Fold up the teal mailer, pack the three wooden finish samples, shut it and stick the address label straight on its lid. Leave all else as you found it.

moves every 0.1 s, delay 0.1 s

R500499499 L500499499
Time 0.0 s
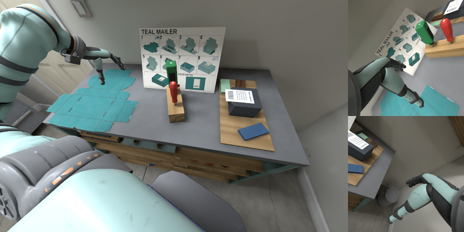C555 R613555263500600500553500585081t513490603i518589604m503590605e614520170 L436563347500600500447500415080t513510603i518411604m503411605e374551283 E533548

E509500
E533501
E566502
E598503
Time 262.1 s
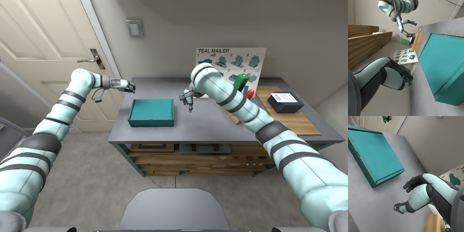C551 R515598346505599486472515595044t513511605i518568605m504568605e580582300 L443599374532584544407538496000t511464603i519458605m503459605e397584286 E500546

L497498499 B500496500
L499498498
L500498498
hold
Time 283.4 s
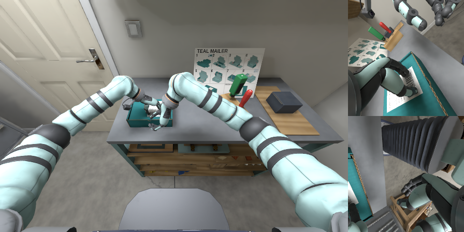C551 R476598325422558524509548413017t513524604i518554605m503555605e567582303 L472615351500600500402500481040t512487605i518435605m503435605e403580293 E500546

L484498499
L489503498
L496505498
L501506499
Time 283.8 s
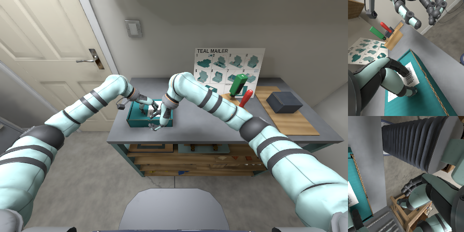C551 R476598325422558524509548413017t513524604i518554605m503555605e567582303 L467615351500600500402500481039t512487605i518435605m503435605e400579291 E500546

L502504501
L501496505
L500489511
L500491520
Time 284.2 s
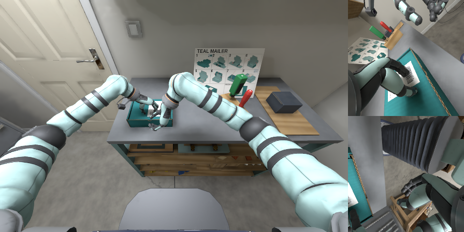C551 R476598325422558524509548413017t513524604i518554605m503555605e567582303 L467615353500600500402500481039t513487605i518435605m503435605e401579292 E500546

L501498524
L501502515
L501504504
L500504499
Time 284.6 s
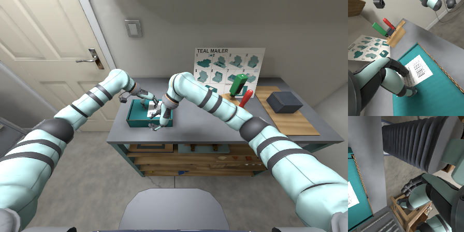C551 R476598325422558524509548413017t513524604i518554605m503555605e567582302 L466615360500600499402500481039t513487605i518435605m503435605e406577296 E500546

L500503499
L500496504
L500489511
L501491520
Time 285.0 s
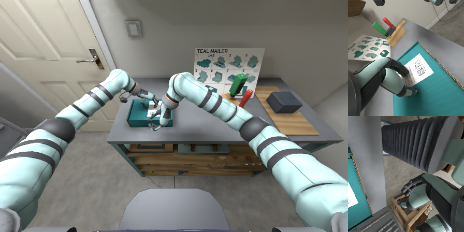C551 R476598325422558524509548413017t513524604i518554605m503555605e567582303 L466614363500600500402500481040t513487605i518435605m503434605e408577297 E500546

L501498524
L501503515
L501504504
L500504499
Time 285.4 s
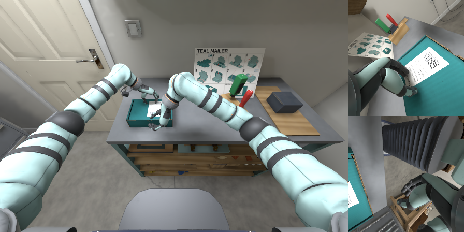C551 R476598324422558524509548413017t513524604i518554605m503555605e567582302 L466615370500600500402500481040t513487605i518435605m503434605e415574301 E500546

L500504498
L500504498
hold
hold
